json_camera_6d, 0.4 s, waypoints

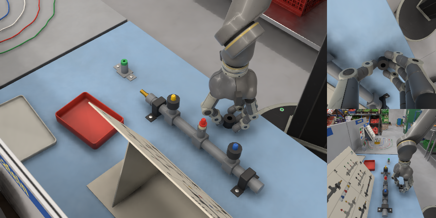R 168 23 1092, 3 65 76, 99 -9 4, 28, tips 0 -22 175, 30 15 176, 0 29 179, -30 15 176. Camera 865, 3 -65 -76
{"arm": {"position": [0.168, 0.023, 1.092], "rotation": [-0.096, -0.753, 0.650, 0.995, -0.093, 0.039], "gripper": 0.028, "thumb": [0.000, -0.022, 0.175], "index": [0.030, 0.015, 0.176], "middle": [0.000, 0.029, 0.179], "ring": [-0.030, 0.015, 0.176]}}

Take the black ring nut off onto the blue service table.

{"arm": {"position": [0.168, 0.014, 1.082], "rotation": [-0.096, -0.753, 0.650, 0.995, -0.094, 0.039], "gripper": 0.039, "thumb": [0.000, -0.030, 0.175], "index": [0.030, 0.025, 0.177], "middle": [0.000, 0.036, 0.179], "ring": [-0.030, 0.025, 0.177]}}
